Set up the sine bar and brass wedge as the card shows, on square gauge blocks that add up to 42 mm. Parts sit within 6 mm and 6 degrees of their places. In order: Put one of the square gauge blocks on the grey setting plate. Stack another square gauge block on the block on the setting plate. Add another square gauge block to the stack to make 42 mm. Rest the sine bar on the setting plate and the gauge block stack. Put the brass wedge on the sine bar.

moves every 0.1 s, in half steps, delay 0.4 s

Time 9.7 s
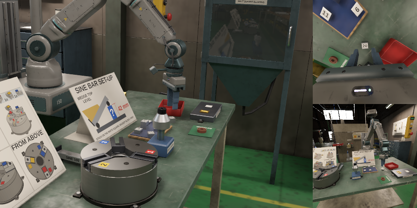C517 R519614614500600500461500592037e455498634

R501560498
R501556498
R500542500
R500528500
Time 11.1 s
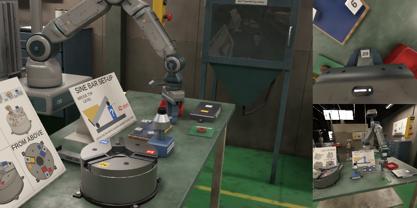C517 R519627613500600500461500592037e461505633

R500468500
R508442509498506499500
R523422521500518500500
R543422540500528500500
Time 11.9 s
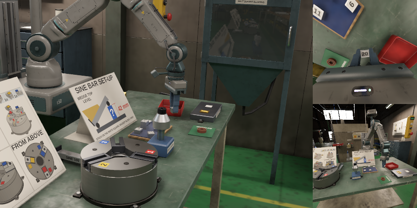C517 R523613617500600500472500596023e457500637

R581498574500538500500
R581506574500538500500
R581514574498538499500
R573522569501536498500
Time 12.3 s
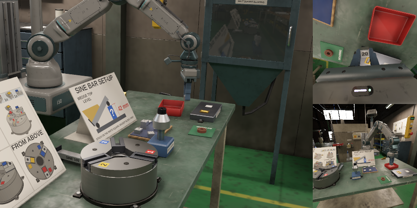C517 R538607631500600500498500600023e462507648

R564526558501530498500
R550528544501522498500
R531526528501512498500
R514520515
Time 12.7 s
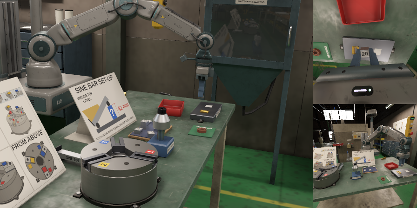C517 R552609644499600499521501598023e469519653

hold
R500500500500500500500
hold
hold
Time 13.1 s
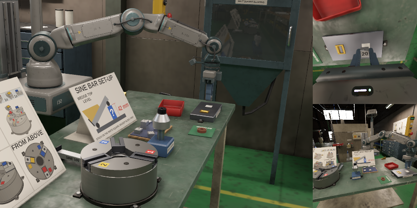C517 R561615653500600500534500594023e475535656

R501510498
R501522498
R500526500
R500520500
R500514500
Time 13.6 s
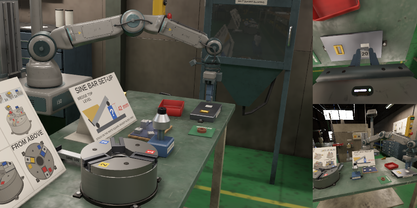C517 R561615653500600500534500594023e475537656

R500512500
hold
hold
hold
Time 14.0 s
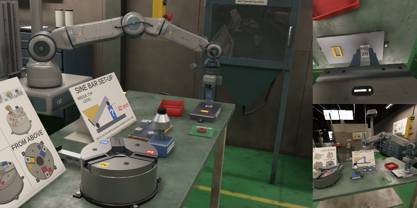C517 R561619653500600500534500594023e476539656

R500500500500500500514
hold
hold
hold
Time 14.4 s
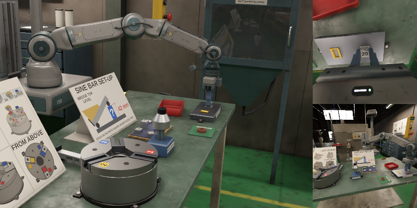C517 R561621653500600500534500594023e476539656

R499496498
R497476497
R493454490500502500500
R475440466500510500500
R453444434500520500500
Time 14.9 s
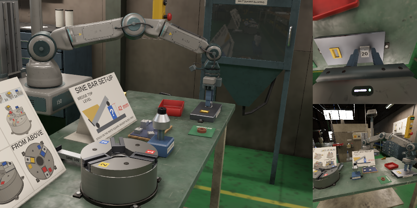C517 R561621653500600500534500594037e476539656

R438454413500530500500
R431466407500534500500
R429476406500536500500e464428481
R430480405500536500500
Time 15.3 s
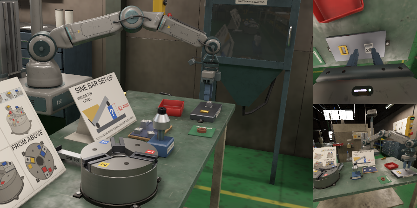C517 R556611646500600500540500592037e472527654

R429484402499536502500
R431490403499536502500
R428494404500536500500
R428494404500536500500
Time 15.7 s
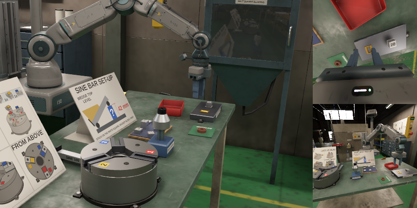C517 R542605627501600500561500579037e465511650

R428496404500536500500
R430500405499536502500
R431504403500538500500
R431506403500536500500e489490466
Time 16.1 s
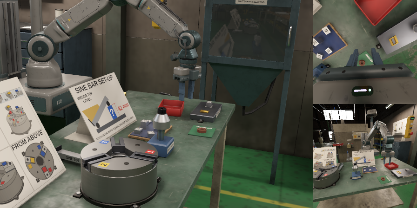C517 R528604608501600500579499561037e459503643

R429512402500536500500
R431518407499534502500
R437526415499530502500
R447532426500524500500
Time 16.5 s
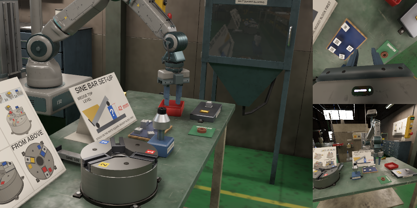C517 R516604591501600500591499542037e456499637

R462534451500516500500
R481530474
R492518491498502499500
hold
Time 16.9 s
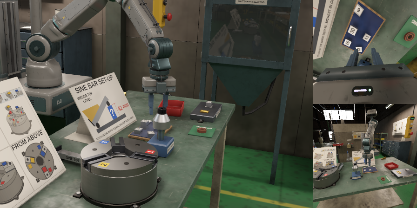C517 R502608572500600500598500520037e455499629

hold
hold
hold
R501520498
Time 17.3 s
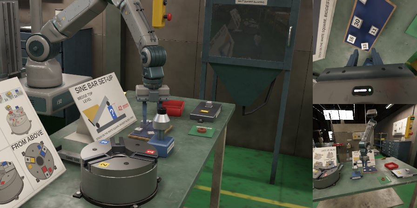C517 R498613567500600500599500515037e456502624

R501540498
R500552500
R500548500
R498536499
R500524500
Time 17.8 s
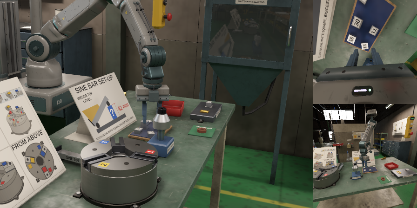C517 R498614567501600499599499515037e456502624

R502512501
hold
hold
hold
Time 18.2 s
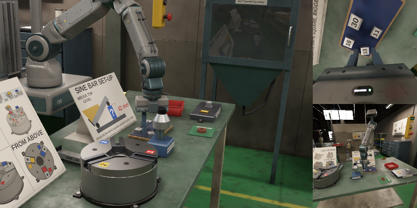C517 R498624567500600500599500515037e459507621

R498498499500500500463
hold
R500500500
hold
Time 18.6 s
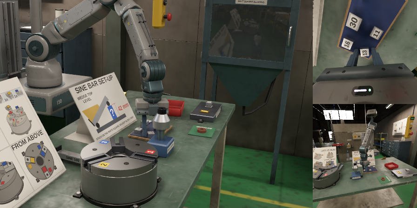C517 R498625567501600500599499515037e460508621

R501486502
R503464505
R515444521500494500500
R537438551500484500500
R557446575500476500500
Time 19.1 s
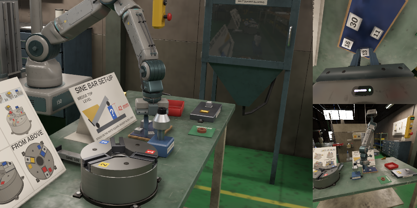C517 R498625567501600500599500515023e460508621

R565456590499468502500e502488559
R569466593499464502500e505496554
R570474595500464500500e507502548
R571478594502464501500e509506542
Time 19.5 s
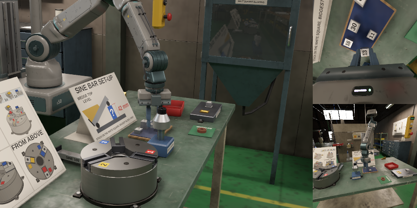C517 R502616571501600500598499520023e457503625

R570482595502464501500
R572484596500464500500
R572488596501464498500
R570488595501464498500
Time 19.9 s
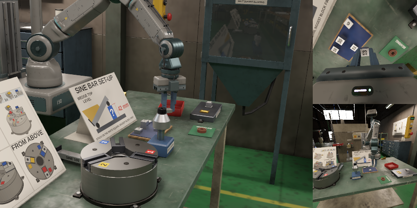C517 R517608592500600499589500545023e458502638

R570492595500464500500
R572494596500464500500
R571500598500462500500
R572504596501462498500
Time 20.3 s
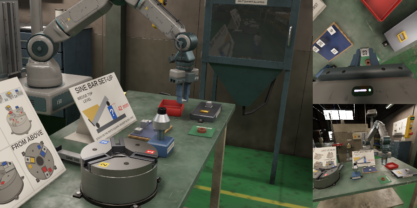C517 R531605612500600500575500566023e461506646

R572508596501464498500
R567514591500468500500
R561522583500472500500
R546528563501480498500
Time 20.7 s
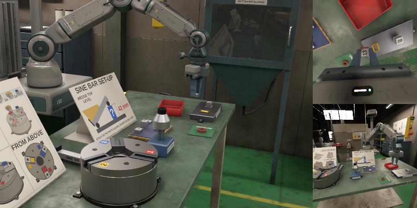C517 R546604631500600499556501583023e467515651

R528530539502490499500
R514522517
R505512504
hold
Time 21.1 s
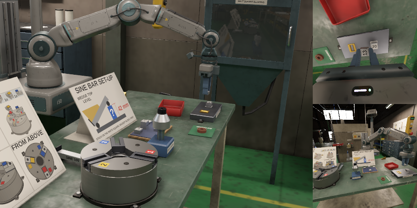C517 R558607647500600499538501592023e472527654

hold
R500498500500498500500
hold
hold
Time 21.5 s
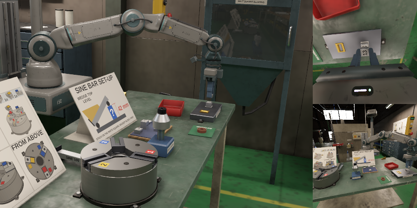C517 R562612653500600500534500594023e475535655

R501510498
R501520498
R501526498
R498522499
